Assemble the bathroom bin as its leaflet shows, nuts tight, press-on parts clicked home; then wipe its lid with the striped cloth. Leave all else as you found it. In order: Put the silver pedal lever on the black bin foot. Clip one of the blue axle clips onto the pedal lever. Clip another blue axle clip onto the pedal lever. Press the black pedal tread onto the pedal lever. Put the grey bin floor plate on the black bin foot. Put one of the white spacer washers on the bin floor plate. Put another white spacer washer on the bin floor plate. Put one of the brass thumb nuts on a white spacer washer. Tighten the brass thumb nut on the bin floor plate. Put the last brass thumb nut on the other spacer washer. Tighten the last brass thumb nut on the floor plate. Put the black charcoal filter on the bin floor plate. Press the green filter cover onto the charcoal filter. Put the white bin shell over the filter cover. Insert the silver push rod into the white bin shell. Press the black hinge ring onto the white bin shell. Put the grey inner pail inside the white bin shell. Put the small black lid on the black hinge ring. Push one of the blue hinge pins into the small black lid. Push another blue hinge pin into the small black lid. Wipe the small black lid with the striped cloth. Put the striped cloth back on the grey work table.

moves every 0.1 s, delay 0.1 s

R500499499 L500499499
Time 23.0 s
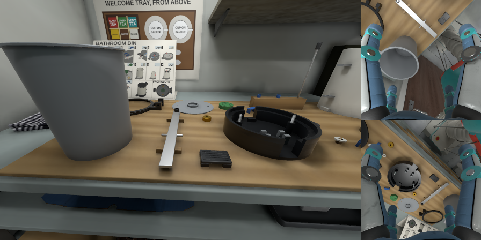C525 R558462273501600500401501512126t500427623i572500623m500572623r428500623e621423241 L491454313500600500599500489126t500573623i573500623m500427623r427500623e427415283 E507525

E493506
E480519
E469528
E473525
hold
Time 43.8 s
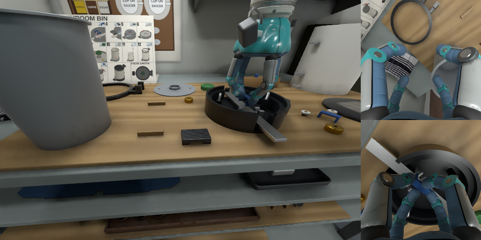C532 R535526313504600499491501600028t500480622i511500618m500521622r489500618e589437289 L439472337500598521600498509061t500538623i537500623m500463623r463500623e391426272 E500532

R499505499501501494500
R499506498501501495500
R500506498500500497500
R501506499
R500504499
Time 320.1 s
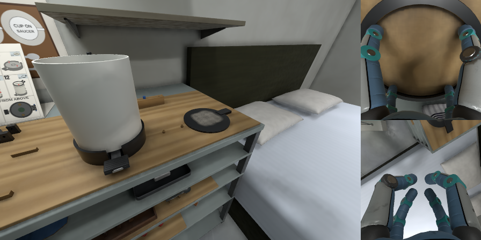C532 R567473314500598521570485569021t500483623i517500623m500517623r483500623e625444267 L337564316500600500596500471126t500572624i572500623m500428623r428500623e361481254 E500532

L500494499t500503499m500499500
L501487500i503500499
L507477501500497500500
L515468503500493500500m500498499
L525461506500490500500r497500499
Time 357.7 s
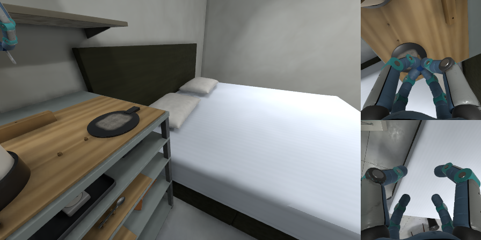C532 R567473314500598521570485569056t500465623i535500623m500535623r466500623e625444267 L410498324492598517401490508005t500509622i510500622m500490622r491500622e370441258 E500532

L534459483500509499500
L532459482501510498500
L531461482501511498500
L529465482501512499500e509484499
L522473486501510499500
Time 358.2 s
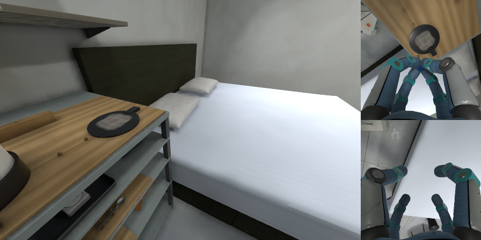C532 R567473314500598521570485569056t500465623i535500623m500535623r466500623e625444267 L428477315498598520404492528005t500509622i510500622m500490622r491500622e374432258 E500532

L513482491501506499500
L506491496
hold
hold
Lt500481487m500528478r528500479
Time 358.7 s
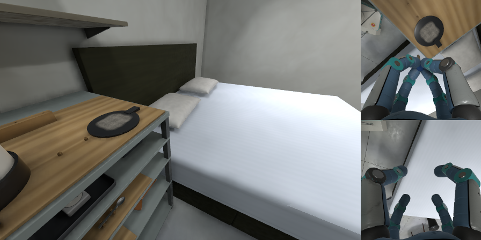C532 R567473314500598521570485569056t500465623i535500623m500535623r466500623e625444267 L431473313500598521406493533005t500509622i510500622m500490622r491500622e375431258 E500532

hold
hold
hold
hold
L499500499
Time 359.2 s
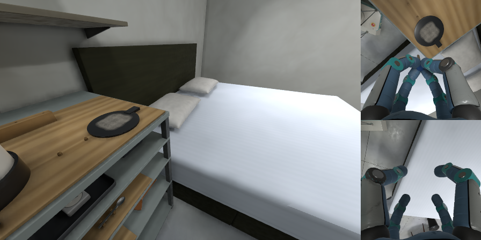C532 R567473314500598521570485569056t500465623i535500623m500535623r466500623e625444267 L431473313500598521406493533005t500509622i510500622m500490622r491500622e375431258 E500532

hold
L500499499
hold
B500500503
B500500513
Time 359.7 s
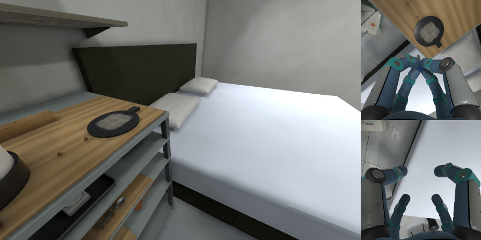C532 R567473314500598521570485569056t500465623i535500623m500535623r466500623e625444267 L431473313500598521406493533005t500509622i510500622m500490622r491500622e375431258 E500532

B500500527
L499498498 B500501540
R499499499 B500502550
R499499501 L499499500 B500503560
R499499501 B500505569
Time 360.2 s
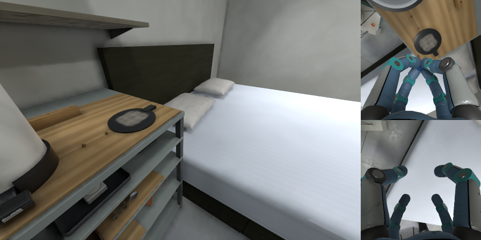C532 R567473314500598521571485569056t500465623i535500623m500535623r466500623e625444268 L431473313500598521406493533005t500509622i510500622m500490622r491500622e375431258 E500532

L499499499 B500507573
B501509573
R500499500 B501512570
L499499500 B500514563
B500516557
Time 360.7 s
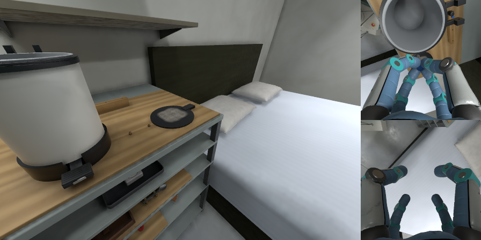C532 R567473315500598521570485569056t500465623i535500623m500535623r466500623e625444268 L431473313500598521406493533005t500509622i510500622m500490622r491500622e375431257 E500532

B501518548
R500499499 L501499500 B501520534
B500521520
B499522510
R501498496 B500523509
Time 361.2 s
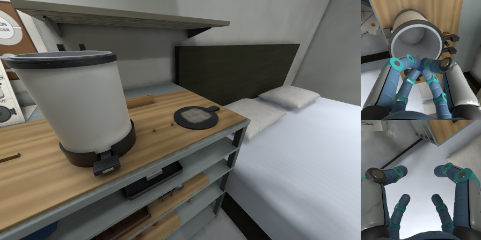C532 R567473314500598521571485569056t500465623i535500623m500535623r466500623e624444267 L431473313500598521406493533005t500509622i510500622m500490622r491500622e375431257 E500532

B503523520
B507524529
B511524533
R500499502 B514525538
B516526543
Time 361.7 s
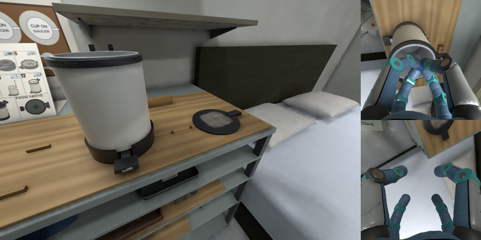C532 R567473314500598521570485569056t500465623i535500623m500535623r466500623e624444268 L431473313500598521406493533005t500509622i510500622m500490622r491500622e375431258 E500532

B518528547
L498499501 B519530551
B519532553
B518533550
R499499499 L500499499 B516536543
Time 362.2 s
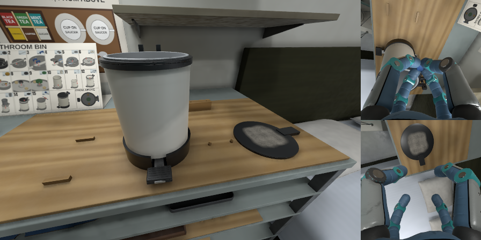C532 R567473314500598521570485569056t500465623i535500623m500535623r466500623e624444268 L431473313500598521406493533005t500509622i510500622m500490622r491500622e375431258 E500532

B514538536
B511540525
R501499499 B508542514
B503543500
R501498497 L501498497
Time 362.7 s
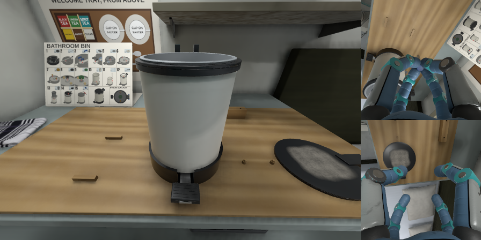C532 R566473314500598520570485569056t500465623i535500623m500535623r466500623e625444267 L431473313500598521406493533005t500509622i510500622m500490622r491500622e375431257 E500532

R502497495
hold
R498499500
hold
hold
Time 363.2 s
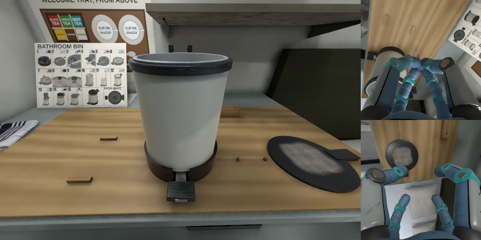C532 R567473314500598521570485569056t500465623i535500623m500535623r466500623e625444267 L431473313500598521406493533005t500509622i510500622m500490622r491500622e375431257 E500532

hold
hold
hold
hold
R502503499500498499500 B500500500
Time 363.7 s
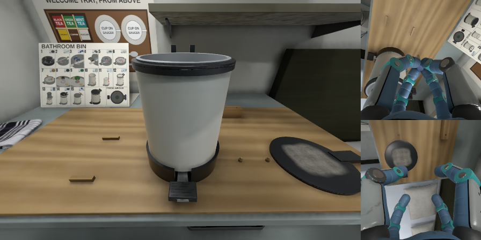C532 R567473314500598521570485569056t500465623i535500623m500535623r466500623e625444267 L431473313500598521406493533005t500509622i510500622m500490622r491500622e375431258 E500532

R505508498499495498500
R508515498498491497500
R512522498498487495500
R515527497497484494500 Li472499478r528499479
R515528497497484494500
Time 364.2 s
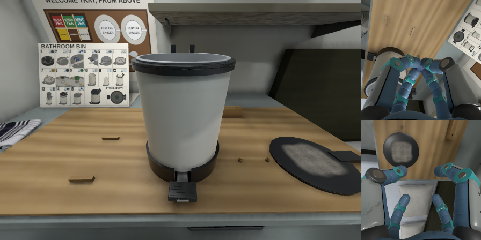C532 R572483314504598517554483582056t500465623i535500623m500535623r466500623e628448266 L431473313500598521406493533005t500509622i510500622m500490622r491500622e375431258 E500532

R514528497497484494500
R515529497497484494500
R515529497497483494500
R515529497497483494500
R515529497497484493500
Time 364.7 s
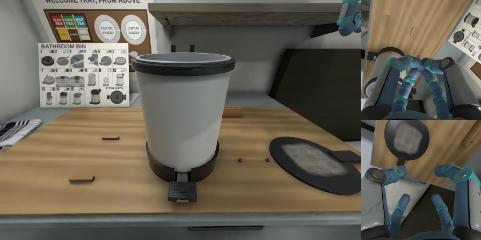C532 R580500312510599513524485596056t500465623i535500623m500535623r466500623e632455262 L431473313500598521406493533005t500509622i510500622m500490622r491500622e375431258 E500532

R515529497497484493500
R514528498497483494500
R515529497496483494500
R515529497495484495500e504508496
R515529498495484495500e504507496
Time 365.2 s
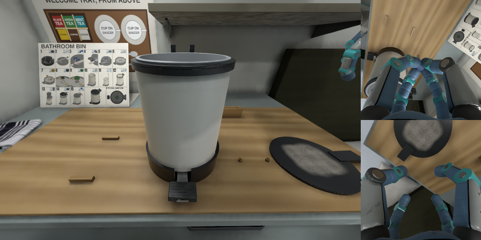C532 R588516311517598510492491599056t500465623i535500623m500535623r466500623e635461260 L431473313500598521406493533005t500509622i510500622m500490622r491500622e375431258 E500532

R515529498495484495500
R515529497494484495500
R515529497494484496500
R515528497494484496500
R515529497494484495500
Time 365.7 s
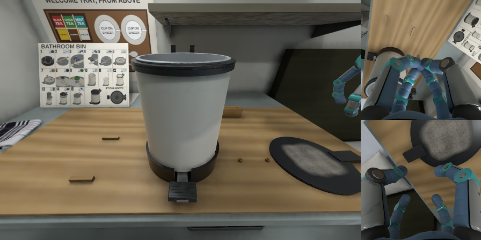C532 R597533310523597505461504592056t500465623i535500623m500535623r466500623e636466259 L431473313500598521406493533005t500509622i510500622m500490622r491500622e375431258 E500532

R514529497494484495500
R514529497494483495500 Li472499478m500529477r528499479
R515528498494484495500 Li472499478r528499479
R515528497495485496500 Li472499478r528499479
R513525497495486496500 Lt500482487i472499478r527499479
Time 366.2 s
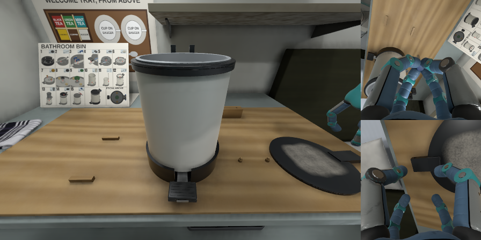C532 R605549308531595502437519575056t500465623i535500623m500535623r466500623e636473259 L431473313500598521406493533005t500509622i510500622m500490622r491500622e375431258 E500532

R509518498496489497500 Li472499478r527499479
R505511499498493498500 Li472499478r527499479
R503504499 Li472499478r527499479
Li472499478r527499479
R500498499500500500500 Li472499479r527499480
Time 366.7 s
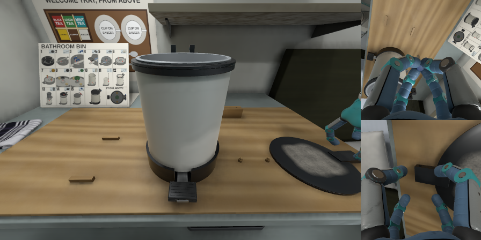C532 R608555308534594502429524566056t500465623i535500623m500535623r466500623e636475260 L431473313500598521406493533005t500509622i510500622m500490622r491500622e375431258 E500532

Li472499479r527499480
R500499499 Li472499478r527499479
R502503499 Li472499478r527499480
R505508499
R506513499
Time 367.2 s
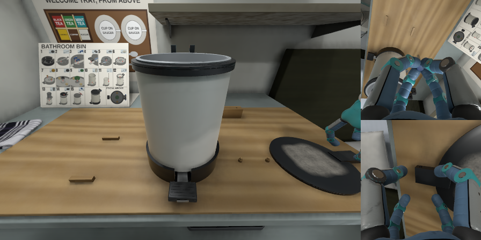C532 R609557308534594502429524566056t500465623i535500623m500535623r466500623e636476259 L431473313500598521406493533005t500509622i510500622m500490622r491500622e375431258 E500532

R507515499e499505501
R505512500e500503500
R503506500e500502500
R501503499
hold
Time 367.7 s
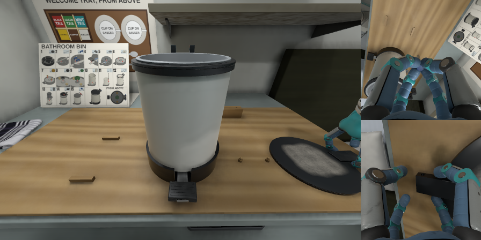C532 R611562308533594502429524566055t500465623i533500622m500534623r466500623e636478260 L431473313500598521406493533005t500509622i510500622m500490622r491500622e375431258 E500532

Ri502500501
Rt500505500i497500501m500496500r504500500
Rt500512500i489500501m500489500r512500500
Rt500512500i489500500m500488500r512500500
Rt500506500i491500500m500499500
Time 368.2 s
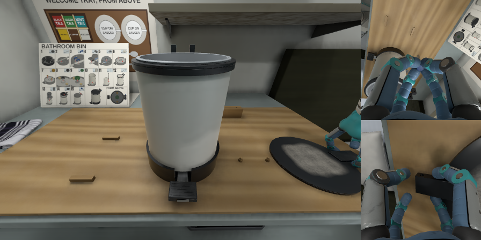C532 R611562308533594502429524566041t500475623i530500624m500529624r474500624e636478260 L431473313500598521406493533005t500509622i510500622m500490622r491500622e375431258 E500532

Rt500502498i492500497m500492497r505500497
Rt500508494i481500491m500481491r514500492
Rt500516491i470500485m500470485r523500486
Rt500515492i469500484m500469484r521500487
Rt500508496
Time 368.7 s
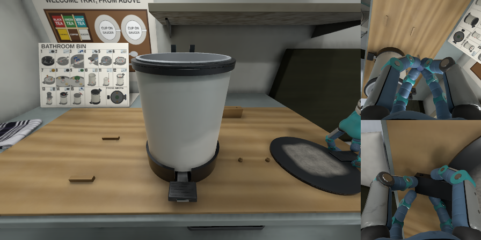C532 R611562308533594502429524566023t500490615i528500622m500527622r481500620e636478260 L431473313500598521406493533005t500509622i510500622m500490622r491500622e375431258 E500532

Rt500501500m500471485
hold
Ri470500485
hold
hold
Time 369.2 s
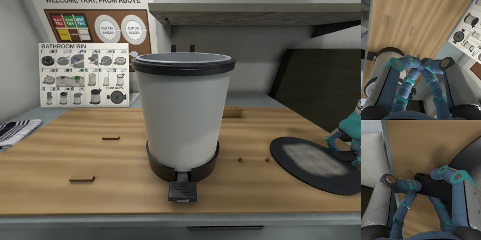C532 R611562308533594502429524566022t500492615i528500622m500527622r481500620e636478260 L431473313500598521406493533005t500509622i510500622m500490622r491500622e375431258 E500532

hold
hold
hold
hold
hold
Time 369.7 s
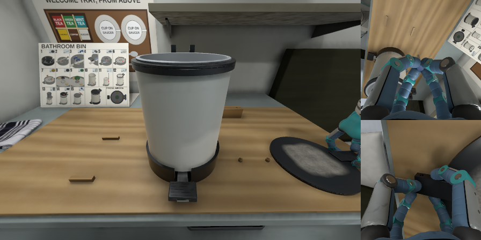C532 R611562308533594502429524566022t500492615i528500622m500527622r481500620e636478260 L431473313500598521406493533005t500509622i510500622m500490622r491500622e375431258 E500532

hold
hold
hold
hold
hold
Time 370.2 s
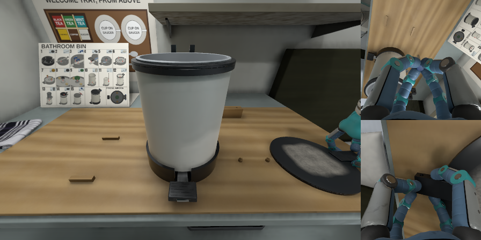C532 R611562308533594502429524566022t500492615i528500622m500527622r481500620e636478260 L431473313500598521406493533005t500509622i510500622m500490622r491500622e375431258 E500532

hold
hold
hold
hold
hold
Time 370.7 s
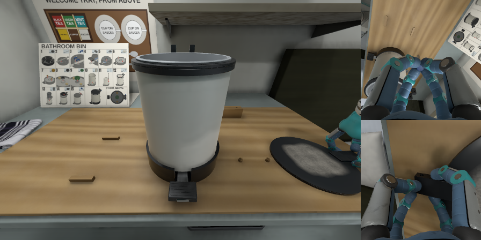C532 R611562308533594502429524566022t500492615i528500622m500527622r481500620e636478260 L431473313500598521406493533005t500509622i510500622m500490622r491500622e375431258 E500532

hold
hold
hold
hold
hold
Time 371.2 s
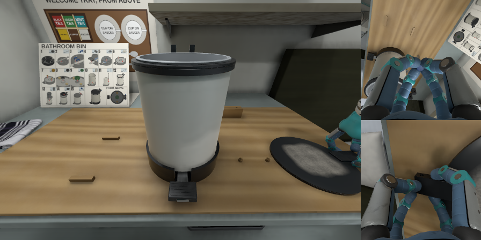C532 R611562308533594502429524566022t500492615i528500622m500527622r481500620e636478260 L431473313500598521406493533005t500509622i510500622m500490622r491500622e375431258 E500532

hold
hold
hold
hold
hold
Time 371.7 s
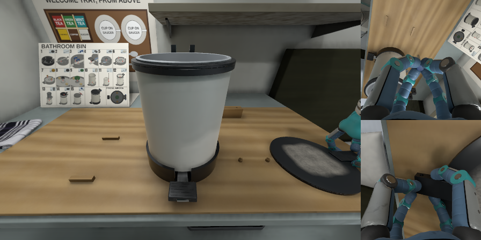C532 R611562308533594502429524566022t500492615i528500622m500527622r481500620e636478260 L431473313500598521406493533005t500509622i510500622m500490622r491500622e375431258 E500532

hold
hold
hold
hold
hold
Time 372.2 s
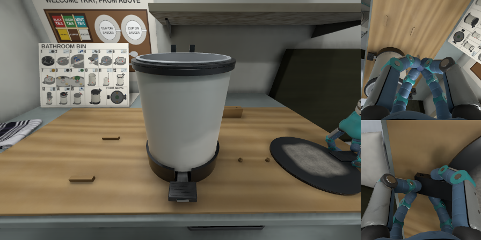C532 R611562308533594502429524566022t500492615i528500622m500527622r481500620e636478260 L431473313500598521406493533005t500509622i510500622m500490622r491500622e375431258 E500532

Lt500482488i472499478m500529476r527499480
Li472499478r527499480
Li472499478r527499480
Li472499477r527499480
Li472499477r527499480
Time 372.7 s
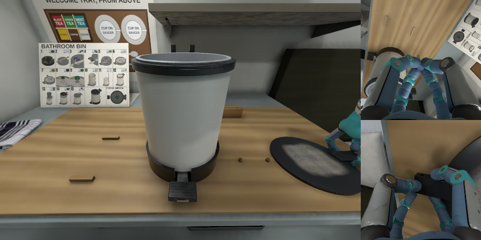C532 R611562308533594502429524566022t500492615i528500622m500527622r481500620e636478260 L431473313500598521406493533005t500509622i510500622m500490622r491500622e375431258 E500532

Li472499478r527499480
hold
hold
hold
hold
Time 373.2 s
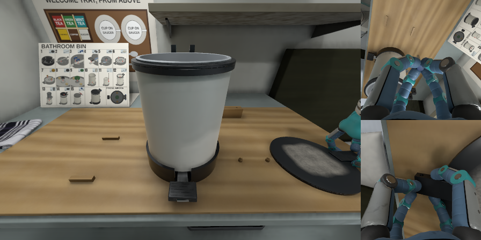C532 R611562308533594502429524566022t500492615i528500622m500527622r481500620e636478260 L431473313500598521406493533005t500509622i510500622m500490622r491500622e375431258 E500532

hold
hold
hold
hold
hold
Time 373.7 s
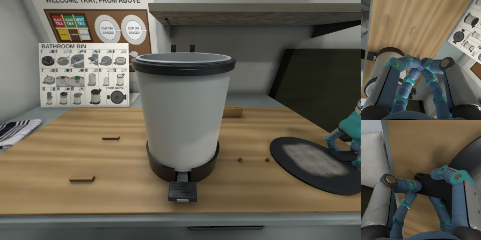C532 R611562308533594502429524566022t500492615i528500622m500527622r481500620e636478260 L431473313500598521406493533005t500509622i510500622m500490622r491500622e375431258 E500532

hold
hold
hold
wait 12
R500495500
R499489500500499500500
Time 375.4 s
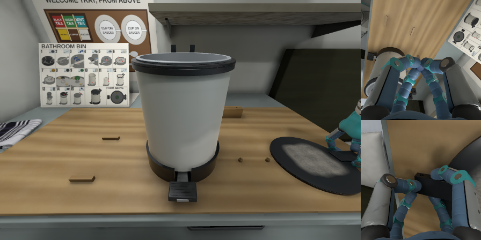C532 R611562308533594502429524566022t500492615i528500622m500527622r481500620e636478260 L431473313500598521406493533005t500509622i510500622m500490622r491500622e375431258 E500532

R497479501500498500500r520500488
R492470501500496501500
R483464503499492501500
R475460506499488502500
R470458507498485502500
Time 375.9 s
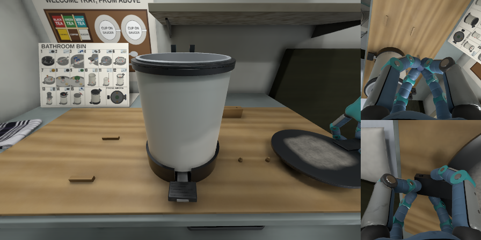C532 R606549309532595504423524559022t500492615i528500622m500527622r482500620e636471260 L431473313500598521406493533005t500509622i510500622m500490622r491500622e375431258 E500532

R468458507498484502500
R466458508498483502500
R467458508498483502500
R467458507498484503500e488484514
R467458507498484503500e487482514
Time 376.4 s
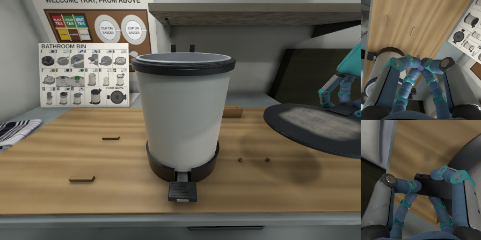C532 R588527314527596510408522532022t500492615i528500622m500527622r482500620e630463267 L431473313500598521406493533005t500509622i510500622m500490622r491500622e375431258 E500532

R466457508499484503500
R466458508499484502500
R466460508498483502500
R465462508498483502500
R461468509499484502500
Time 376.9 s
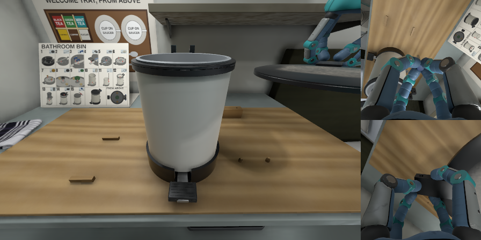C532 R570505319519597514402519502022t500492615i528500622m500527622r482500620e620455276 L431473313500598521406493533005t500509622i510500622m500490622r491500622e375431258 E500532

R456475511500485502500
R453480512500485501500
R451482512500485501500
R451484512501485501500e461492519
R451485512501484501500e460491516
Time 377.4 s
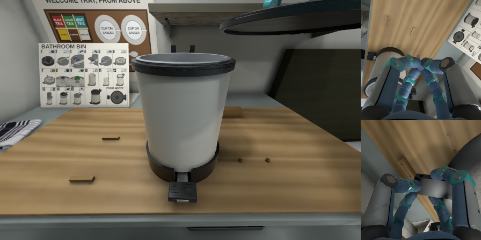C532 R545493326512598518405517473022t500492615i528500622m500527622r482500620e601451288 L431473313500598521406493533005t500509622i510500622m500490622r491500622e375431258 E500532

R452488513501484501500
R452492514501485501500
R452500516502484501500
R453506518502484500500
R456510518502484500500
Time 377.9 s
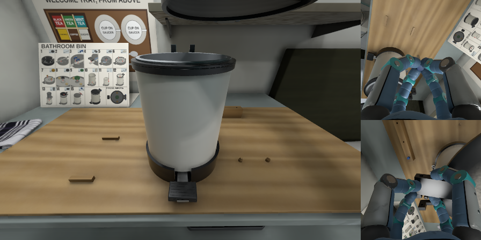C532 R518491334506597523417517446022t500492615i528500622m500527622r482500620e578451295 L431473313500598521406493533005t500509622i510500622m500490622r491500622e375431258 E500532

R460511516502485500500
R470508511501489500500
R481504507501494501500
R491501503501497501500
hold
